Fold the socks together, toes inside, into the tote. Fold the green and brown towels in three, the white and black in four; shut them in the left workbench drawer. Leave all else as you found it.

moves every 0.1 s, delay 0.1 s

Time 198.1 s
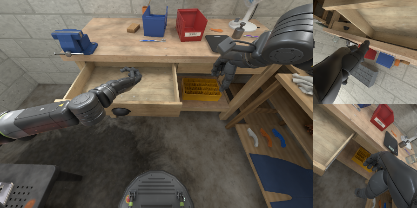C554 R557572329500600500501500600065t515507624i521587625m504587625r488587622l472589609e625541268 L467572347486481597417449478000t564404579i523420605m505416611r487422606l478468573e380571275 E500546

L507494502494506481500
L506494501494506482500
L502496501496504488500
hold
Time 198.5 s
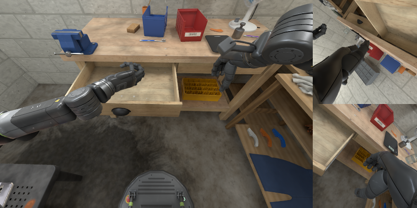C554 R557572329500600500501500600065t515507624i521587625m504587625r488587622l472589609e625541268 L470571348490493599406469488000t564404579i523420605m505416611r487422606l478468573e380573273 E500546

hold
hold
L501499499498501493500
L501498499495501486500
L501497499492498483500
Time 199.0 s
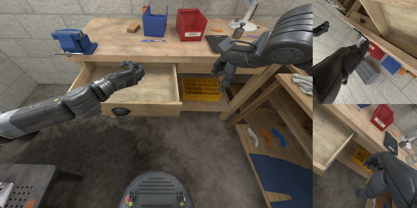C554 R557572329500600500501500600065t515507624i521587625m504587625r488587622l472589609e625541268 L470570349491495599404474489000t564404579i523420605m505416611r487422606l478468573e379573272 E500546

L501496499490493485500
L501496498489489487500
L501496498488488487500
L499496498488487487500
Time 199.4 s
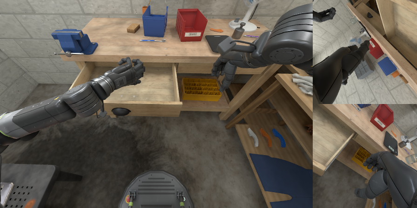C554 R557572329500600500501500600065t515507624i521587625m504587625r488587622l472589609e625541268 L470570349484510598402492485000t564404579i523420605m505416611r487422606l478468573e382576274 E500546

L498497498488488487500e514502515
L498497497488488487500
L497497497489488487500
L496496497489487487500
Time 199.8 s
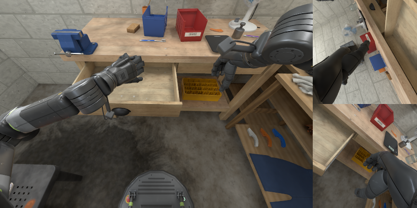C554 R557572329500600500501500600065t515507624i521587625m504587625r488587622l472589609e625541268 L469570348472529591405505469000t564404579i523420605m505416611r487422606l478468573e387577280 E500546

L495497497488488487500
L495497496488488487500
L493497495488488487500
L493497495488488487500
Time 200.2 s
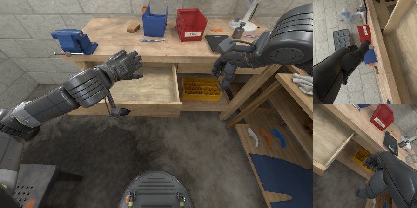C554 R557572329500600500501500600065t515507624i521587625m504587625r488587622l472589609e625541268 L467570346465548580413515453000t564404579i523420605m505416611r487422606l478468573e392578284 E500546

L492497495488488487500
L491497494489488487500
L490497494489487487500
L489498493488488487500
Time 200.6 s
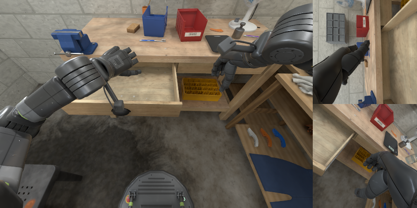C554 R557572329500600500501500600065t515507624i521587625m504587625r488587622l472589609e625541268 L464570344463566565425520437000t564404579i523420605m505416611r487422606l478468573e395578287 E500546

L488498493488488487500
L488498492488488487500
L487498492488487487500e500498502
L486499491488488487500e498498499
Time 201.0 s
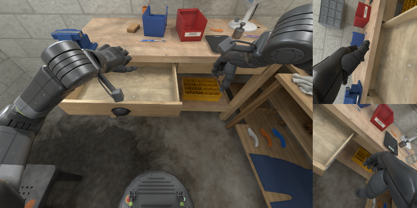C554 R557572329500600500501500600065t515507624i521587625m504587625r488587622l472589609e625541268 L460570341467581548440521423000t564404579i523420605m505416611r487422606l478468573e397578289 E500546

L484499490488488487500e492494496
L484500489488488487500e485487493
L483499489488488487500e478480490
L482500488488488487500e475478486
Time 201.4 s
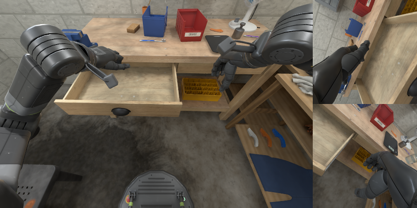C554 R557572329500600500501500600065t515507624i521587625m504587625r488587622l472589609e625541268 L455571337476593529457516411000t564404579i523420605m505416611r487422606l478468573e394576287 E500546

L482500488489488487500e474478483
L481500487488487487500e474482481
L480500486489488487500e480490481
L483500488490490489500e486497484
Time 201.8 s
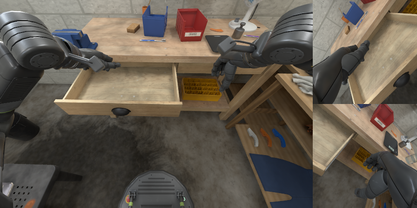C554 R557572329500600500501500600065t515507624i521587625m504587625r488587622l472589609e625541268 L449572332489599511474508404000t564404579i523420605m505416611r487422606l478468573e385568281 E500546

L488501491493493492500
L494500495
hold
L500499499500500500500
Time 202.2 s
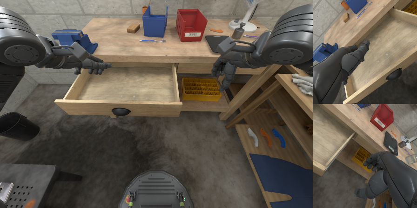C554 R557572329500600500501500600065t515507624i521587625m504587625r488587622l472589609e626541268 L444572328500600500485500401000t564404579i523420605m505416611r487422606l478468573e380567277 E500546

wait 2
Lt502502502i500499502m500500501
Lt511520514i499494511m500498504r500499502l500500501
Lt507552533i499481517m500494507r500493508l498497514
Lt480580542i498478516m500483512r501482514l495478532
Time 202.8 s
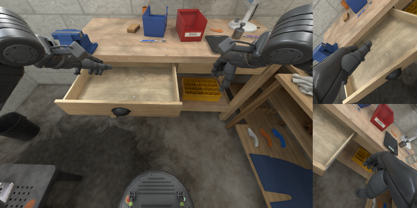C554 R557572329500600500501500600065t515507624i521587625m504587625r488587622l472589609e625541268 L444572328500600500485500401000t571414587i523415613m505414613r487421607l478468573e380567276 E500546

Lt443587531i498482507m500482510r501479513l494445533
Lt445562514i499493501m500489506r501482507l496437517
Lt468530501m500496502l501452499
Lt492513497i500499500m500497501r500496500l501476493
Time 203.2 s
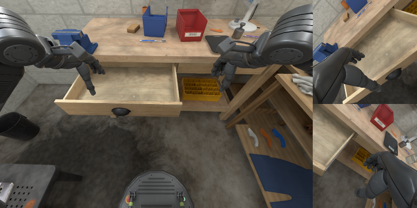C554 R557572329500600500501500600065t515507624i521587625m504587625r488587622l472589609e625541268 L444572328500600500485500401093t523505625i521396625m504396625r488397622l471412609e380567276 E500546

Lt495505498r500497500l501489495
hold
Ll500498499 B501500498
Lt498501500 B504499494
